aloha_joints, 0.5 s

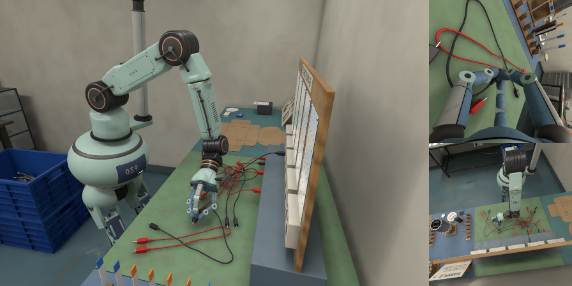R joints -14 49 110 95 -57 44, 472 -84 51, 24 -78 -58, -74 -53 41, 3, tips 0 -12 145, 2 2 142, -12 8 146. Torso joints 283. Base. Camera 860 -543 556, -52 75 -40, 82 57 -1
[-0.243, 0.861, 1.926, 1.662, -0.989, 0.774, 0.02, 0.000, -0.012, 0.145, 0.002, 0.002, 0.142, -0.012, 0.008, 0.146, 0.283, 0.000, 0.000, 0.000]

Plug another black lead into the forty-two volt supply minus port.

[-0.219, 0.839, 2.058, 1.190, -0.952, 0.906, 0.00, -0.001, 0.006, 0.135, -0.004, -0.003, 0.137, 0.008, -0.013, 0.129, 0.283, 0.000, 0.000, 0.000]
